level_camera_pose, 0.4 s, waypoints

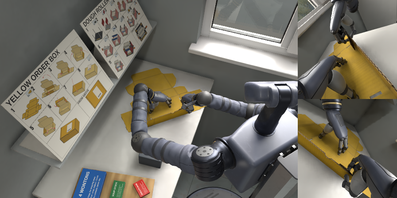R 207 1244 991, 0 100 1, -46 -1 89, 1, tips 19 34 107, 19 57 109, 6 45 63, -10 43 56, -22 42 51. L 64 1273 1019, 1 100 3, -92 2 -38, 96, tips 15 13 123, 21 -106 124, 5 -107 124, -13 -107 122, -28 -104 102. Base. Camera 1286, 0 76 65, 100 0 0
R552811498500600501454499589001t500500500i500500500m500500500r500500500l500500500 L516818505501600503408502462096t500500500i500500500m500500500r500500500l500500500 B500500500

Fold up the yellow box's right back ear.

R551804501500600501454500589033t496475501i496528497m500499506r500498506l500499504 L515825504498600499408498462096t500499500m498502504
